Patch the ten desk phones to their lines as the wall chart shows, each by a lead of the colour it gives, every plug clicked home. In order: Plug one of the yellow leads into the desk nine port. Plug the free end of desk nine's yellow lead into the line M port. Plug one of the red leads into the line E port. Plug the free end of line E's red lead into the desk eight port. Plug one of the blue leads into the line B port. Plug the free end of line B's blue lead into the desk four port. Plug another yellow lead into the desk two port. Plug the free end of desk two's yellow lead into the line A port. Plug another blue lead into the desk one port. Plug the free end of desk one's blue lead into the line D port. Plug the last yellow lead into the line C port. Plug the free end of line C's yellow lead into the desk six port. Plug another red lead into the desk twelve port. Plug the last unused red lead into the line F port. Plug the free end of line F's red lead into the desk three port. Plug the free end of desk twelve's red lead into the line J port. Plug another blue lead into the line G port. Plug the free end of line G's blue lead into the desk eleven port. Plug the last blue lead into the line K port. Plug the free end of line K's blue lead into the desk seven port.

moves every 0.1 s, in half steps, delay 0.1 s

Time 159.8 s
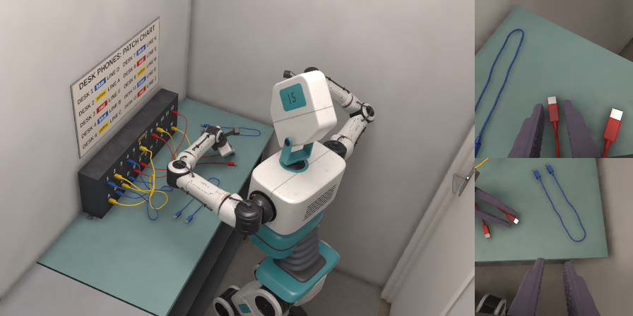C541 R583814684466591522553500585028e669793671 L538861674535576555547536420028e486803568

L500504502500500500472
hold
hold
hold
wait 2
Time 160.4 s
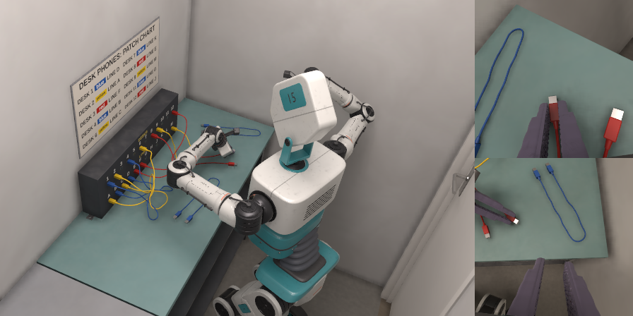C541 R583814684466591522553500585028e669793671 L538862674535576555547536420013e486803568

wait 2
L498478498
L493454495500496500500
L472440476498480500500e476448475
L447442456494462497500e466436455
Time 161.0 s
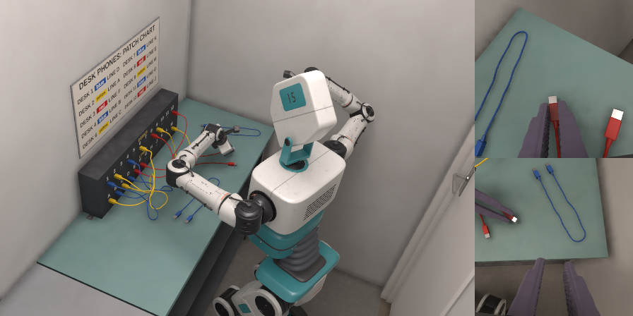C541 R583814685466591522553500585028e669793671 L536855673533576556550536421013e484797565

L422450437493448493500e459440435
L410462424492440490500e461448426
L405468419492436490500
L404466417492434490500
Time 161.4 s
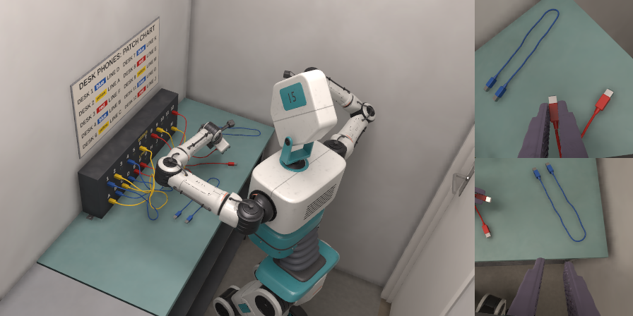C541 R583815684466591522553500585028e670793671 L519845658512578561579529447013e475785549

L404468415492434488500
L404468415494434489500e485470428
L404466417496434489500e489470429
L404466415498434489500e492478431
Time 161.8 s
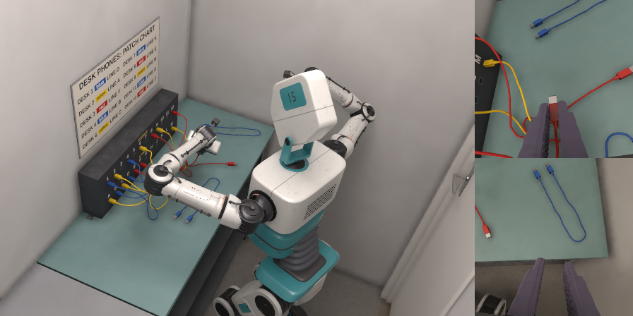C541 R583815684466591522553500585028e670793671 L501839642492580560597521485013e471781536

L406466413498434487500e496482434
L406466413500434488500e499484437
L406466413502434488500
L407466411504434491500
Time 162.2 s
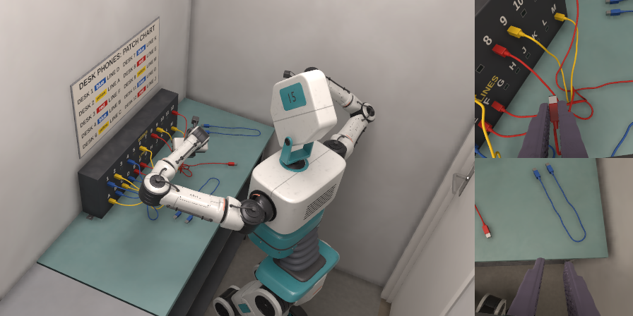C541 R583815684466591522553500585028e670793671 L480831623471581551593512533013e470777520

L407466411504434491500
L407468411506434491500e507492450
L407476410508434491500
L410488414507436493500
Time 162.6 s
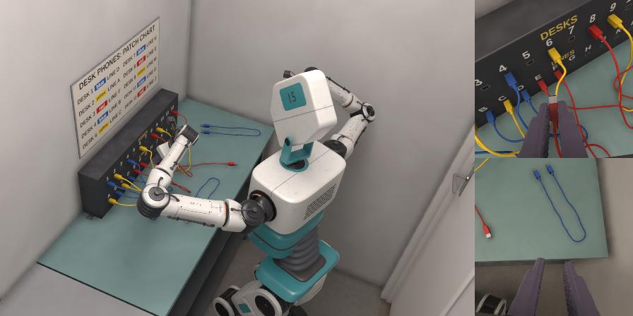C541 R583814684466591522553500585028e670793671 L460823604456582536567503574013e471776507

L422512447505456497500
L438532482502478498500
L453528503500492500500
L463512512
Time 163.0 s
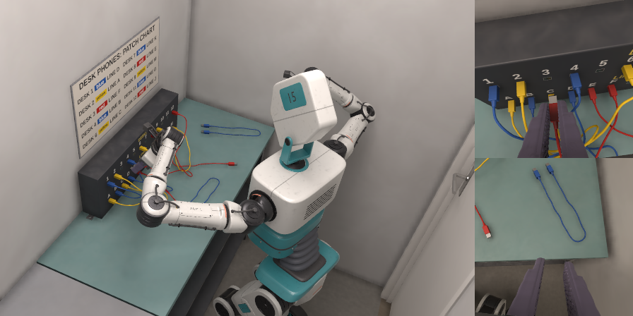C541 R583815684466591522553500585028e670793671 L441826592449583523538497593013e471779503

L482502509
L495500503
hold
hold
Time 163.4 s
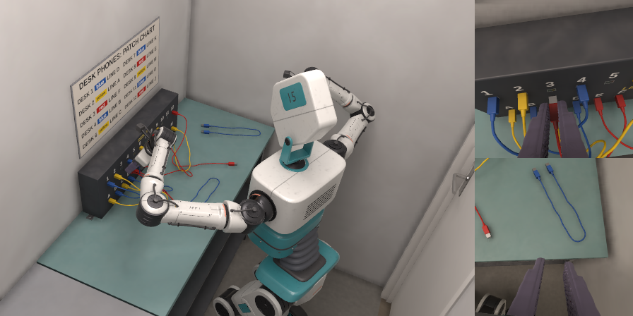C541 R583814684466591522553500585028e670793671 L438827594449583523538498593013e471780504

L498500500
L496500501
L493500503
L491500504
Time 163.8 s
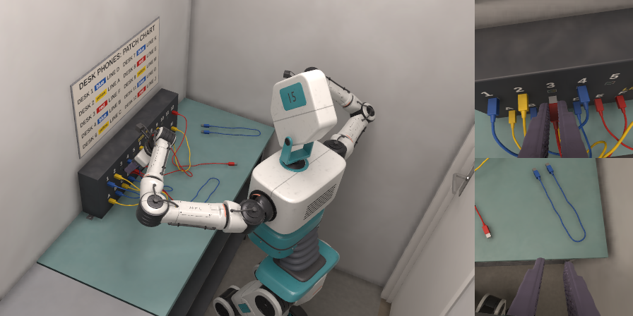C541 R583814684466591522553500585028e670793671 L437827594449583523538498593013e470780504

L489500504
L489500504
L489500504e501492504
L491500504
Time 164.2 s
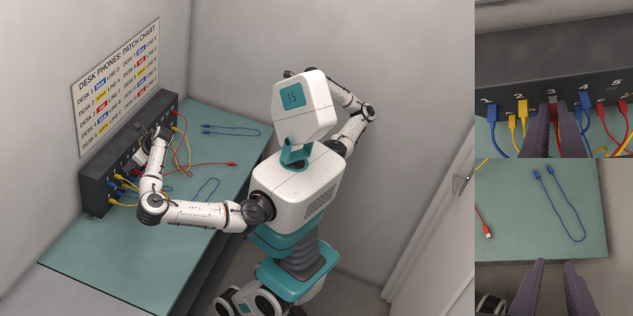C541 R583814684466591522553500585028e670793671 L435827595449583523538498593013e470779505

L489498504
L487498506
L483498505
L482498507
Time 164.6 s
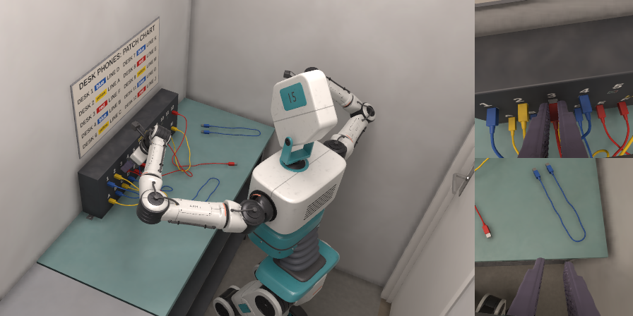C541 R583814684466591522553500585028e670793671 L434827595450584522538498592013e470779506

L478498508
L476498510
hold
hold
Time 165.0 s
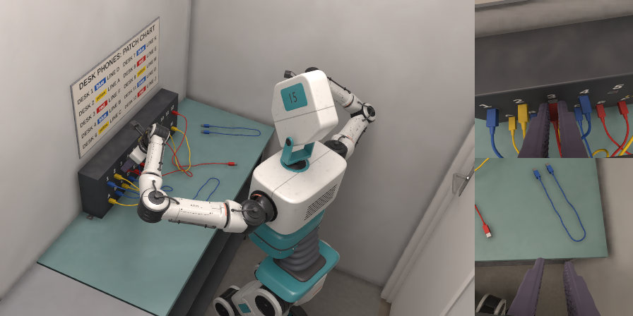C541 R584814684466591522553500585028e670793671 L434827595452585522538498592013e470779507

L476500508
L480500507504500503500
L482500507502500500500
L480500509
L473500511
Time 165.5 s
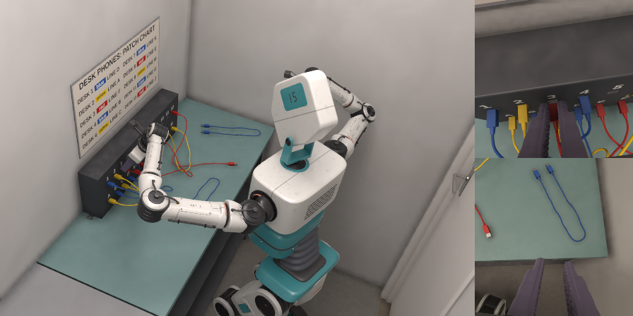C541 R583814684466591522553500585028e670793671 L433827595453586521538498592013e470778507

L472500511
L472500511
L472500511
hold
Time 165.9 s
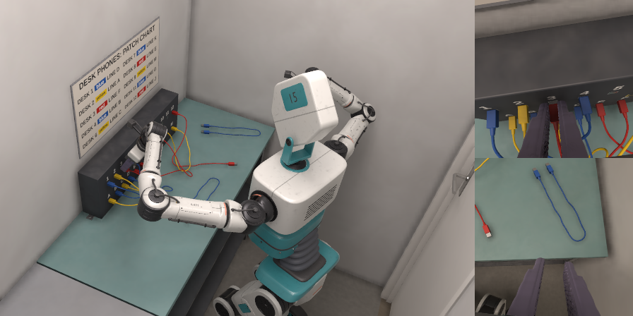C541 R584814684466591522553500585028e670793671 L433827596454587520538498592013e470778508

hold
L476500510503500507500
L480500509501500504500
L484500507502500500500
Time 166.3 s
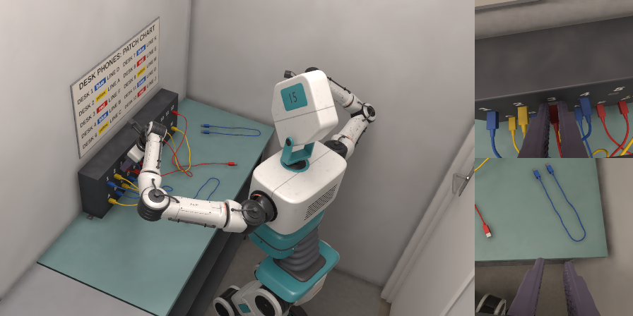C541 R584814684466591522553500585028e670793671 L433827596455587520538499592013e470778509

L480500509
L476500510
L473500511
L472500511
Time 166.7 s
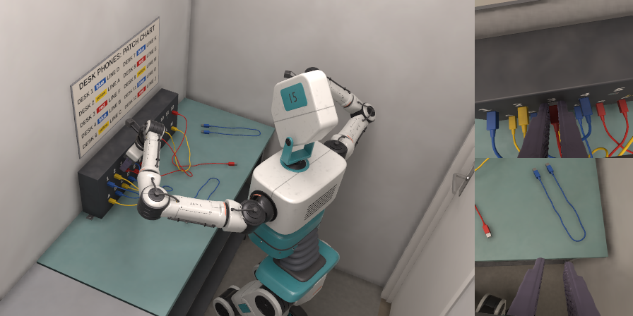C541 R584814684466591522553500585028e670793671 L433827596457588519539499592013e470778509

hold
hold
L487500506
L498500502505500507510
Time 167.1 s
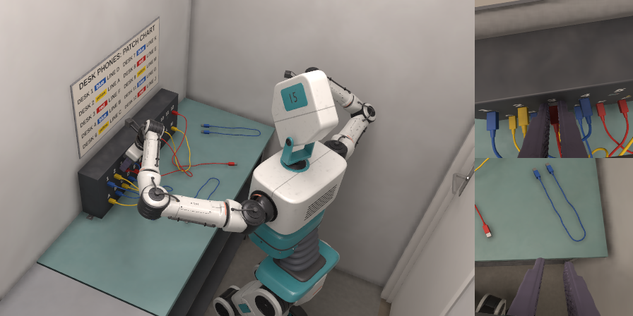C541 R584814684466591522553500585028e670793671 L433827596456588519538499592013e470778509

L500500500503500505509
hold
hold
L500502500501500504500
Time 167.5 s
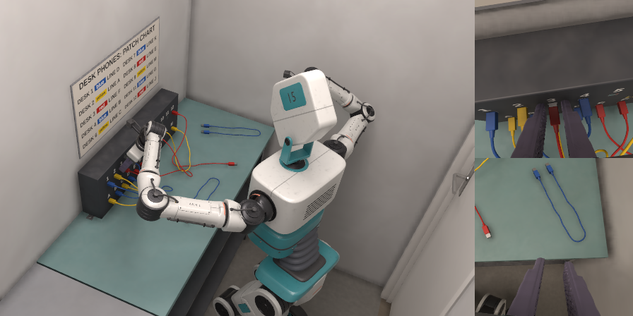C541 R583814685466591522553500585028e670793671 L433827596455587520538498592022e470779508

L507506497502498511500
L513512494503498517500
L511508496504498513500
hold
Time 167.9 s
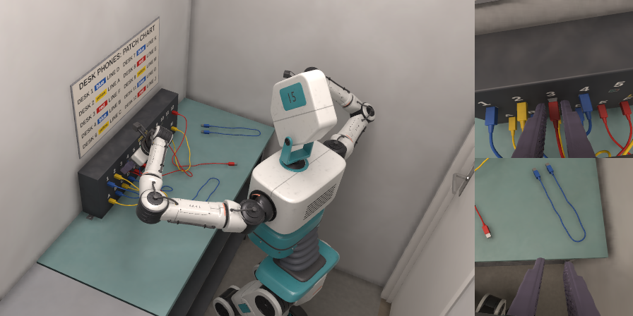C541 R583814684466591522553500585028e670793671 L434829595447582521537500593022e470779506

hold
L498500500498500500478
hold
L500500500
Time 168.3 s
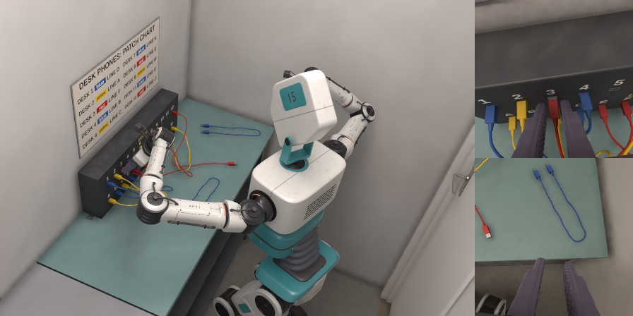C541 R583814684466591522553500585028e670793671 L434829595446582521537500593022e470780506

hold
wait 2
L498500502
L493500503
L489500504502500502500
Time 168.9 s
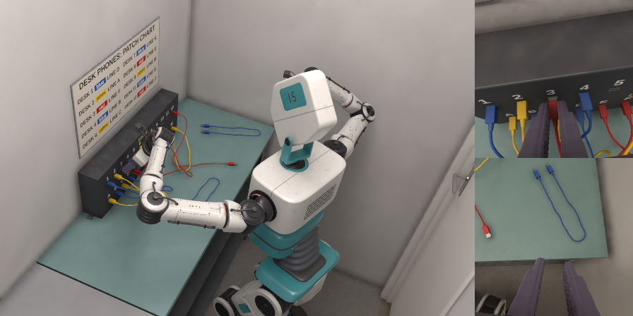C541 R583814684466591522553500585028e670793671 L434829595447582521537500593013e470780506

L484500507
L480500509
L478500508503500505500
L474500509503500507500
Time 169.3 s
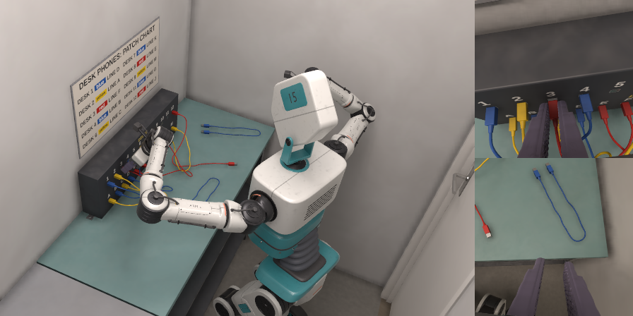C541 R583814684466591522553500585028e670793671 L433829596446582521537500593013e470780507

L478498508
hold
hold
L489500504505500507510
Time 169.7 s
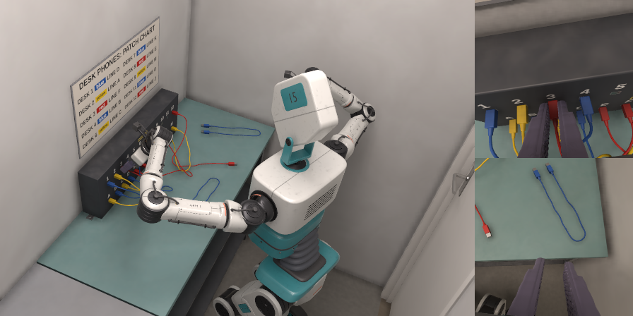C541 R584814684466591522553500585028e670793671 L433829596447582520537501593013e470780507

L498500500505500507515e503498486
L500498500
L500498500
hold
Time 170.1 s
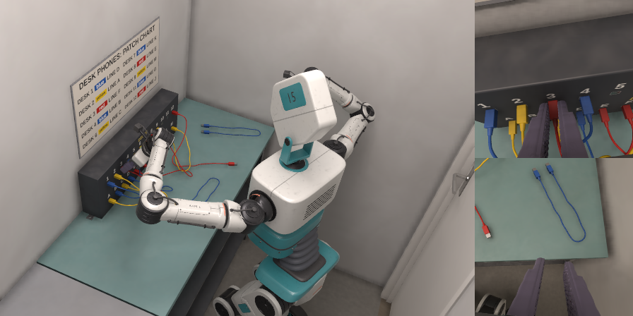C541 R583814685466591522553500585028e670793671 L433829596445580522537500593028e470779506

hold
hold
L502498498
L511482496
L523462496500502500500
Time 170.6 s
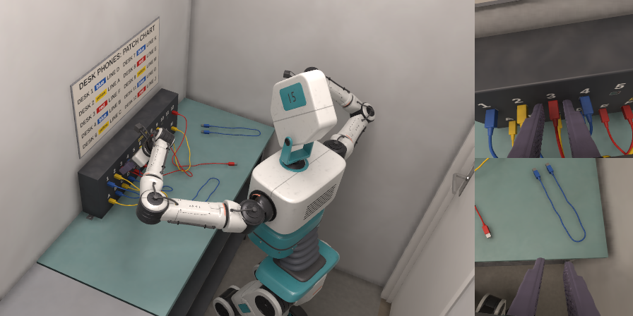C541 R583814684466591522553500585028e670793671 L433828595444580522537500593028e470779505

L547456509500518500500
L569466525498536500500
L577486543498554498500e505494487
L581506558500564498500
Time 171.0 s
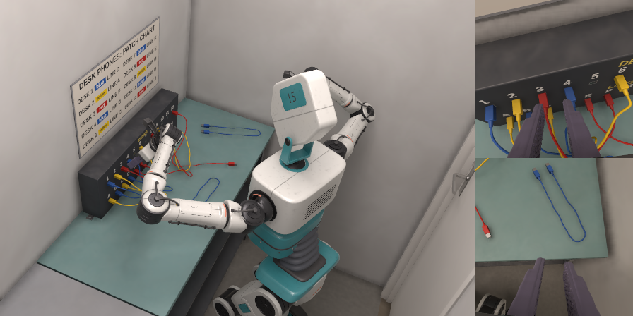C541 R583814684466591522553500585028e670793671 L443820598448580529550501587028e471777504

L584518562500568498500
L586522561500568500500
L586528561500568500500
L587532559500568498500e494512519
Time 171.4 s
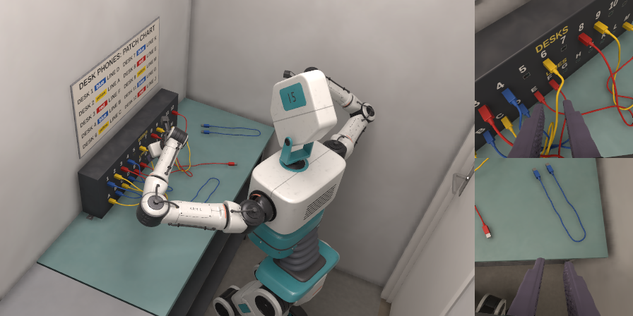C541 R583814684466591522553500585028e669793671 L464824612472580552589501547028e470780504

L587532557498570498500
L587532555500570500500
L587534555500568500500
L586532553500568500500
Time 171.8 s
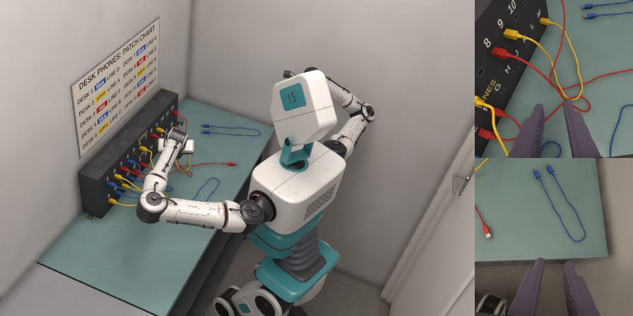C541 R583814684466591522553500585028e669793671 L483831624502581558600501496028e469784513

L588532551500568500500
L587532549500568500500e501526582
L585532546500568500500e508522589
L585532546500568500500
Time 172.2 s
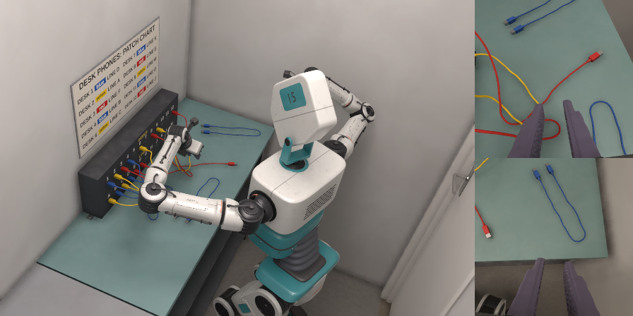C541 R583814684466591522553499585028e670793671 L502838636531582549585500447028e469789531

L585534546500568500500
L581532544502568500500
L579532543502568502500
L577532543502566502500
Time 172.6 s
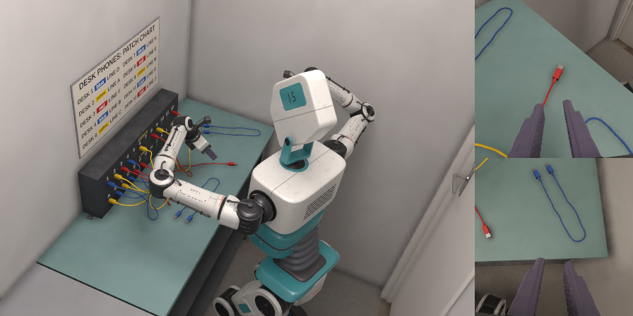C541 R583815685466591522553499585028e670793671 L519844644550581530552499415028e474795550

L568528537500558502500e579506610
L555524531502548502500
L538516523502536500500
L526512515502522500500
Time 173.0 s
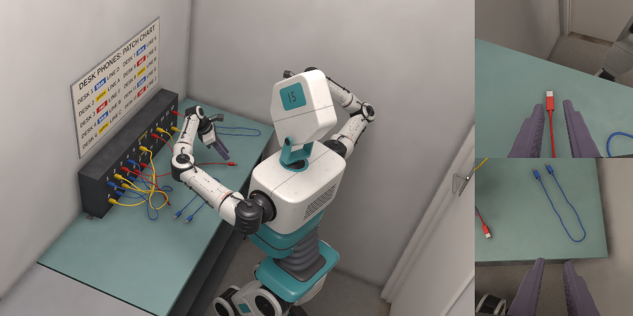C541 R583814685466591522553499585028e669793671 L535851653558582503506500400028e495799577

L511504508502510502500
L502502502
hold
hold
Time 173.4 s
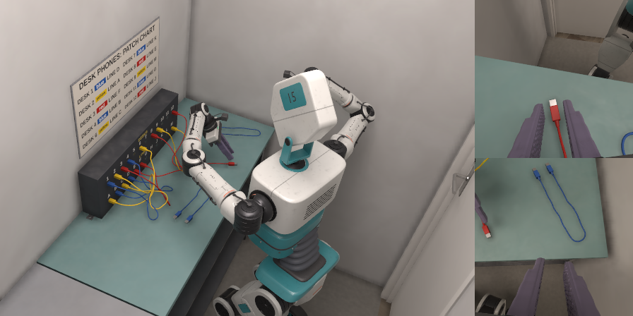C541 R583814684466591522553500585028e670793671 L537852654557582499498500400028e498799580

hold
hold
L504518501500494500500
L508536501500490500500
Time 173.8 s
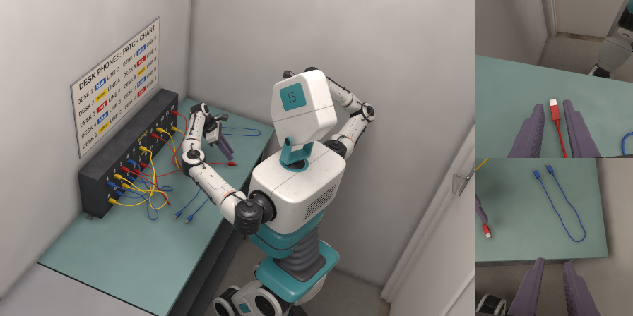C541 R583814684466591522553500585028e670793671 L538853654557582500500500400028e497799579

L506542501500490500500
L502540502500494500500
L502532500
L502520500
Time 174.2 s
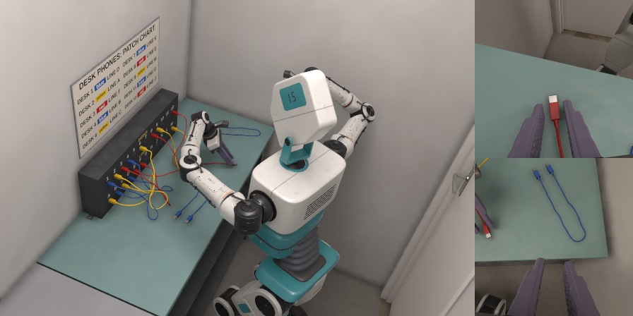C541 R583814684466591522553500585028e670793671 L539862654557582503505500400028e496804578

L500510500
hold
hold
L500500500500500500472
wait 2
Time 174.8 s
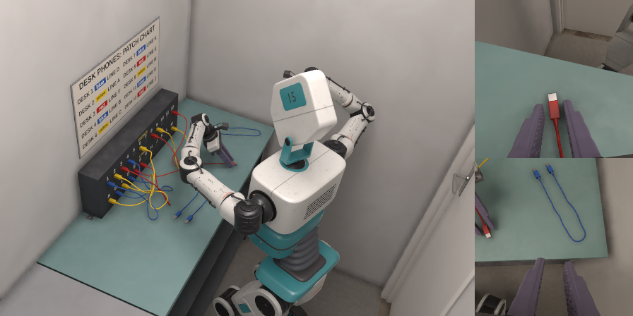C541 R583814684466591522553500585028e670793671 L539863654557582503505500400028e497805578

hold
hold
hold
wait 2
L500476500500498500500
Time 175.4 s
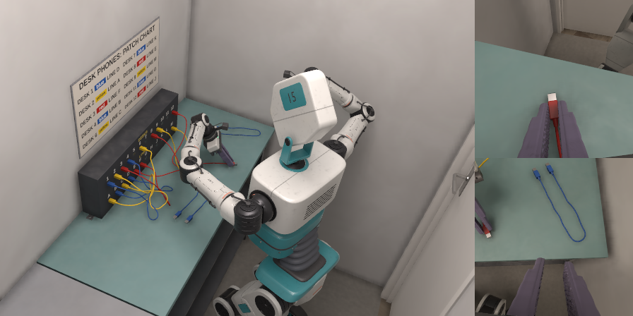C541 R583814684466591522553500585028e670793671 L539863654557582503505500400013e497805578

L496452501500494500500e487468494
L485442505500476500500
L472444511500454498500
L461454515500440498500
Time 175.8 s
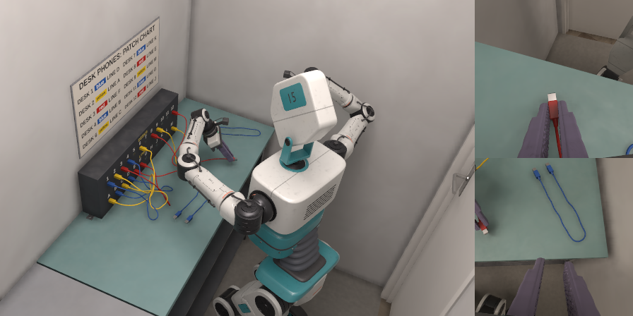C541 R583815685466591522553500585028e669793671 L536853655556582511518500402013e490799572

L452466516500434498500
L452470516500430498500e456466443
L450472515498428498500e465456447
L448472515498430500500e479452461
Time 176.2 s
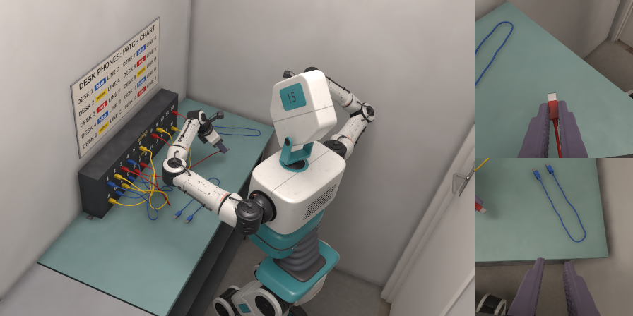C541 R583814685466591522553500585028e670793671 L528846659546582534559500419013e481794562

L448472515500430500500e486448465
L447472513500430500500e495440473
L445470510498428498500e505440487
L446472508498428498500e513442496
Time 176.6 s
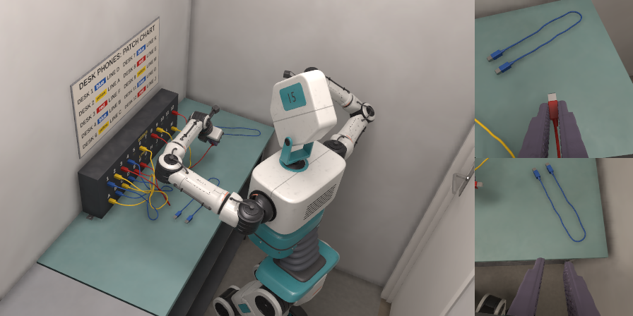C541 R583814684466591522553500585028e670793671 L515839662519582554594500467013e478779554

L446472506500428500500
L446472506500428500500
L446472504500428500500
L444472504500428500500e540458534
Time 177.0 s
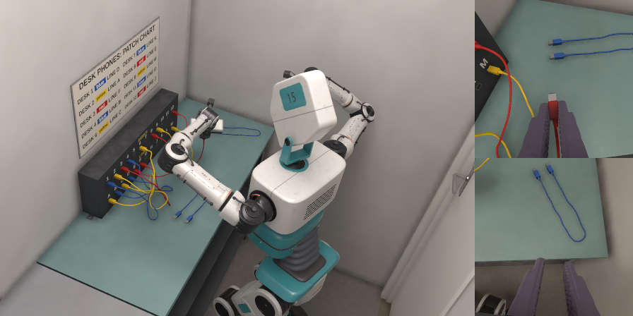C541 R583814684466591522553500585028e669793671 L503833663489582557598499521013e484768557

L445470502500428500500e546462539
L447470500500428500500e549472544
L447472498500428500500e552482548
L450476497500430500500e555494553
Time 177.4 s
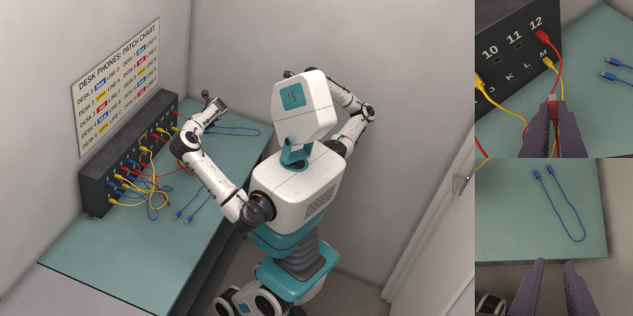C541 R583814684466591522553500585028e670793671 L491827664461582542572499569013e494762566

L452488497500434500500e555508555
L455534504500454502500
L455582512502478502500
L446604516
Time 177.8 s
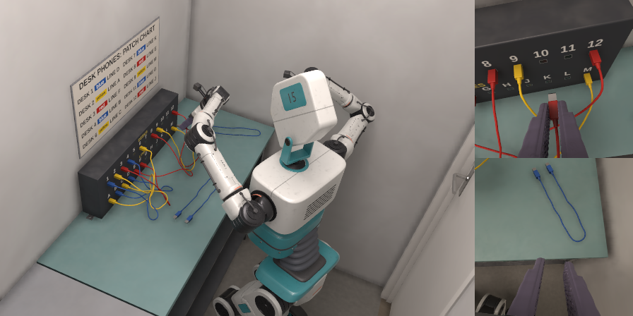C541 R583814684466591522553500585028e669793671 L480830664447582522538499592013e502769576

L438598515
L441574489500502500500e473532491
L452548465
L467522457
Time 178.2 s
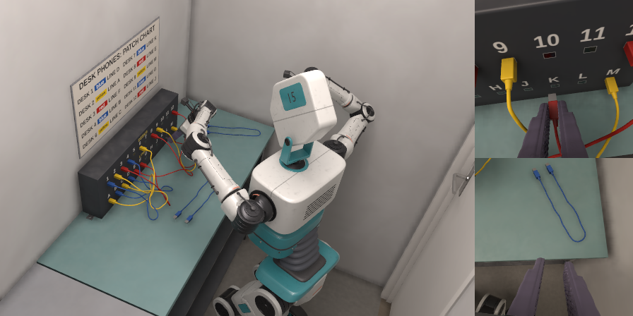C541 R583815685466591522553500585028e670793671 L467849664446582522537499593013e496777575

L480510464
L490502480
hold
hold
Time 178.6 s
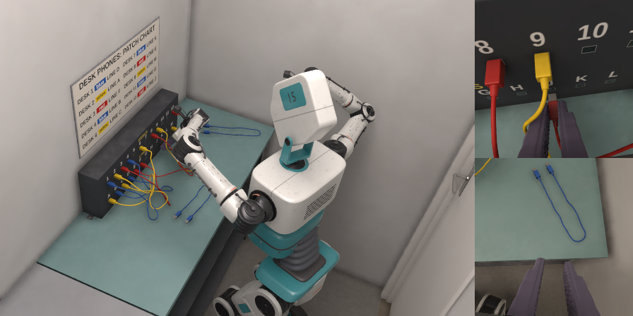C541 R583814684466591522553500585028e670793671 L464851658447582523537499593013e492776570

hold
L500502500
L498502502
L495502503
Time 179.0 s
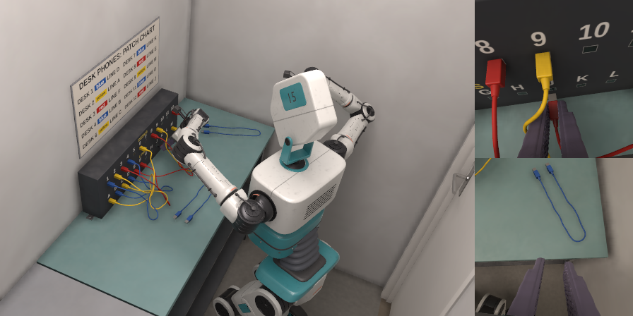C541 R583814684466591522553500585028e670793671 L463851658447582522537499593013e492776571

L491502504
L489500504
L491500504
L489500504
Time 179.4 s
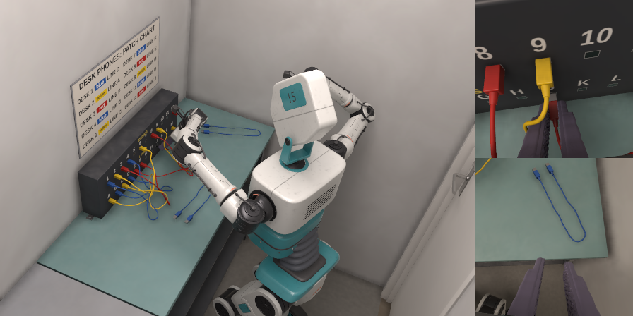C541 R583814684466591522553500585028e670793671 L462851658447582522537499593013e492777571

L489500504
L487500506
L482500507
L482500507
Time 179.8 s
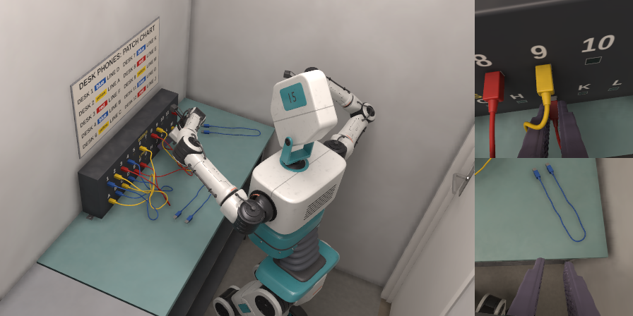C541 R583814684466591522553500585028e670793671 L460851659448582522537499593013e492778572

L480502509
L478502510
L474502509504500503500
hold
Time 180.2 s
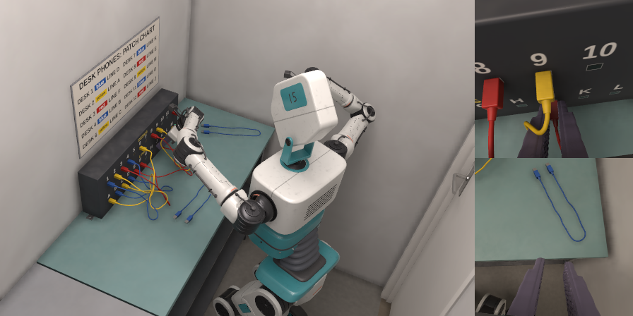C541 R583814684466591522553500585028e670793671 L459851660448583521537500593013e492779572

L480502507
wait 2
L491502504502500502510
L498502500502500502515
L500502500
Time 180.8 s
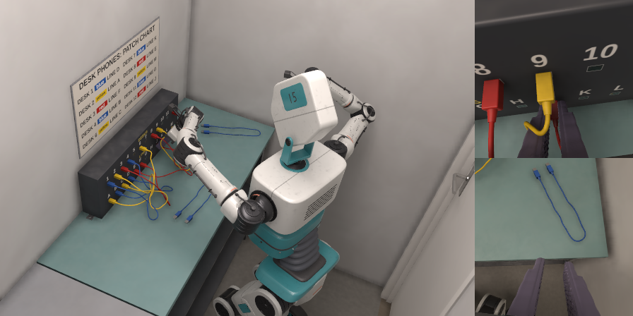C541 R583814684466591522553500585028e670793671 L459851660448583521537499593013e492779572

hold
hold
R496502501 L500496498
R479510506502496502500 L511482494
